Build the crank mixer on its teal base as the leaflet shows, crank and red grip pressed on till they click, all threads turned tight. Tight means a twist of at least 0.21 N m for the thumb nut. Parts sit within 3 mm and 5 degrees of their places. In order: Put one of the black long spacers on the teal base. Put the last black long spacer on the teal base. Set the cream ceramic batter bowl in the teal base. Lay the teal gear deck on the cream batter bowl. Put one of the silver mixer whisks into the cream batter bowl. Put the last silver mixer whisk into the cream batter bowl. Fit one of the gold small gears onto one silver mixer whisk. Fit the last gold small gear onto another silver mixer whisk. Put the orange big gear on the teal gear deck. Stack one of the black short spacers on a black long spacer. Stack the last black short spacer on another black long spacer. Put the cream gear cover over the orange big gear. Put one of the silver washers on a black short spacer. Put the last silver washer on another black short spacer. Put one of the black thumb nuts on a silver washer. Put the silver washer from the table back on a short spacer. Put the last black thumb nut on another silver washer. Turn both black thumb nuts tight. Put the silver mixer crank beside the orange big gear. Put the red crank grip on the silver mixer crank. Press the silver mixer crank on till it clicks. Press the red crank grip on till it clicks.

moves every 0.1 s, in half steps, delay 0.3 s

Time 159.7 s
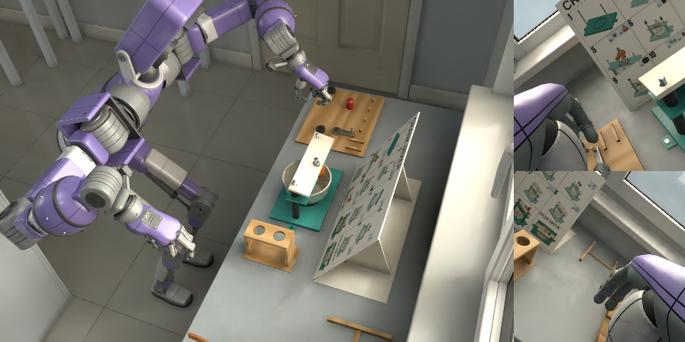C548 R431753431500600500595500469068t515505625i524588626m506588625r490540566e346744446 L520774568497600500408497539014t517473606i518432607m506456574r490460566e483736648

L527518608499500497500
L526532606
L523550598501500498500
L518572579
L513592557
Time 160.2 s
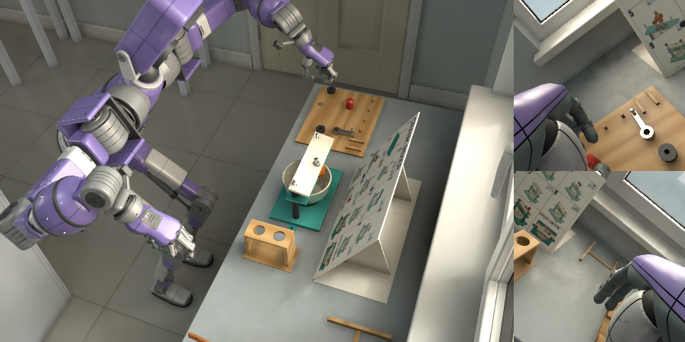C548 R431753431500600500595500469068t515505625i524588626m506588625r490540566e346744446 L526778596499600500408499539014t517473606i518432607m506456574r490460566e465741667

L509606532
L503606514
L500588504
L500562500
L500530500
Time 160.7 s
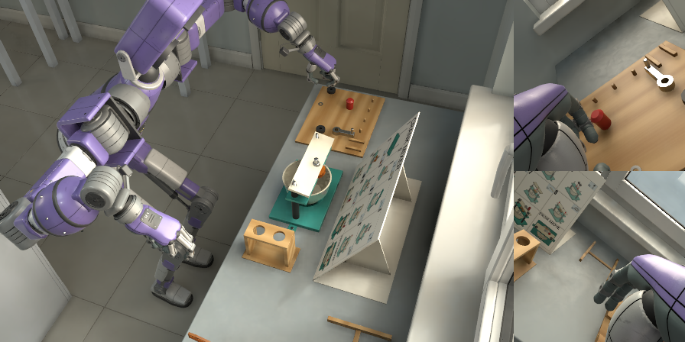C548 R431753431500600500595500469068t515505625i524588626m506588625r490540566e346744446 L530799612499600500408499539014t517474606i518432607m506456574r490460566e454744674

hold
hold
hold
L497510490
L494522482501500498500
L493528484
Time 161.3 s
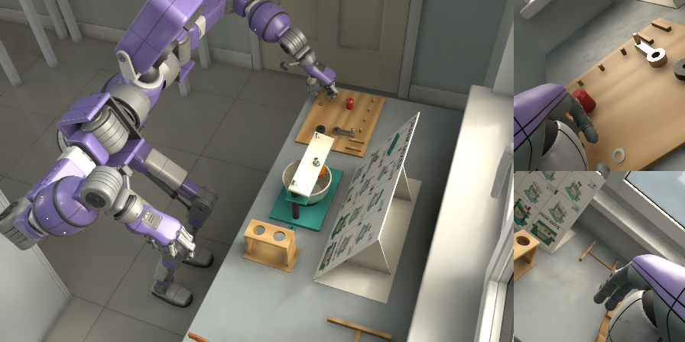C548 R431753431500600500595500469068t515505625i524588626m506588625r490540566e346744446 L530810612499600500408499539014t517474606i518432607m506456574r490460566e455745674

L495524491
L499514497
L500506500
hold
hold
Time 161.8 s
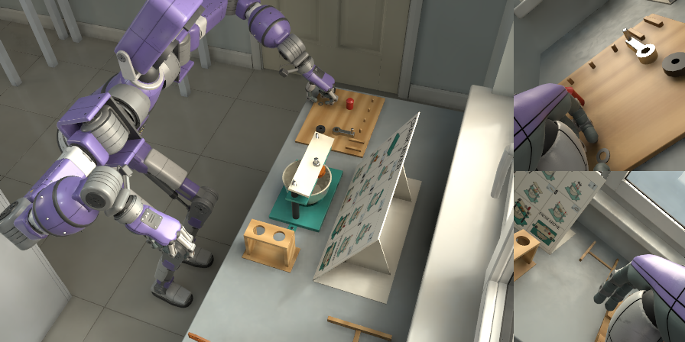C548 R431753431500600500595500469068t515505625i524588626m506588625r490540566e346744446 L529815610500600500408500539014t517474606i518432607m506456574r490460566e457746672

Li499500501
L500502500
Lt500495500i500504501
Li500504501
Li500505500
Li500505500
Lt500499500i500505500
Lt500498500i500504500
L500504500t500497500i500504500
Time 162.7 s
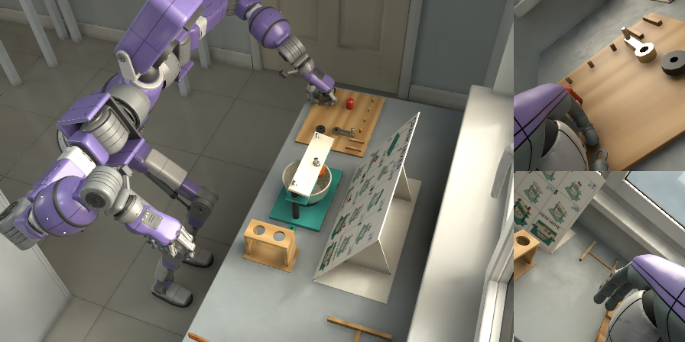C548 R431753430500600500595500469068t515505625i524588626m506588625r490540566e346744446 L529816610500600500408500539008t517469606i518436608m506456574r490460566e457747672

Lt500497500i500504501
Li500502501
L497504501t500499499i500501499
L497504501t501497498i501503498m500500497r500500497
hold
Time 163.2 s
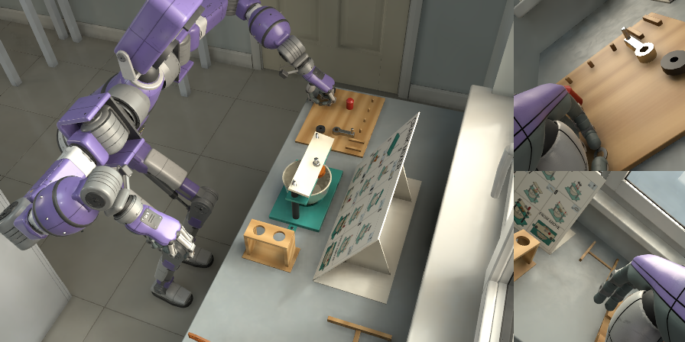C548 R431753431500600500595500469068t515505625i524588626m506588625r490540566e346744446 L529816610501600500408500539003t517467607i518441608m506456574r490460566e457747672

L500502500t501496498i501504498m500500497r500500497
Lm500500497r500500497
Lm500500497
Lm500500497r500500497
hold
L501488498m500500497r500499498
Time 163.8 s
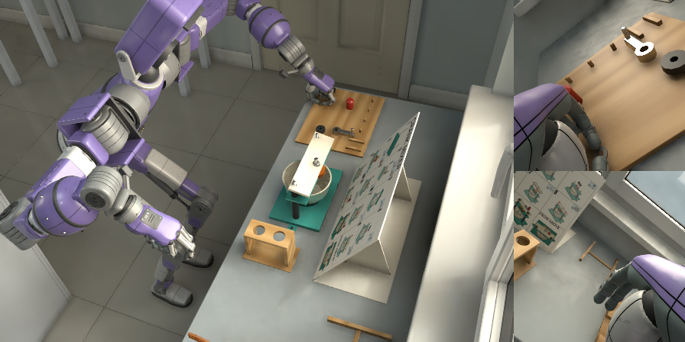C548 R431753431500600500595500469068t515505625i524588626m506588625r490540566e346744446 L529816610500600500408500539003t518467606i519441607m506456570r490460562e457747672

L500464496
L497444475
L494440441m500500499r500499499
L494440413
L493442402t500498499i500503499
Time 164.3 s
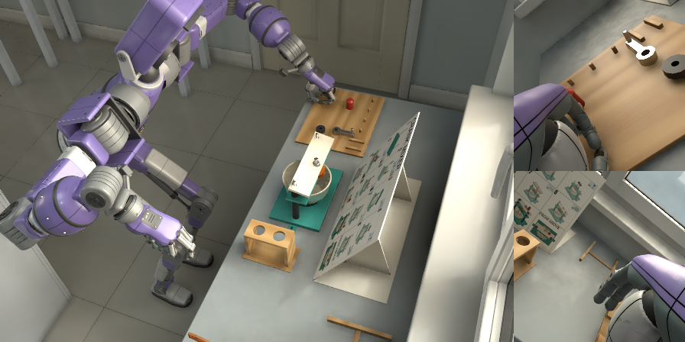C548 R432753431500600500595500469068t515505625i524588626m506588625r490540566e346744446 L529813609500600500408500539003t518467606i519441607m506456566r490459559e457746673

L491444401t500497499m500500501
L492448404i500504499r500500501e562492448
L492446399e568486435
L492446404
L491444401t500498499i500503499m500500501
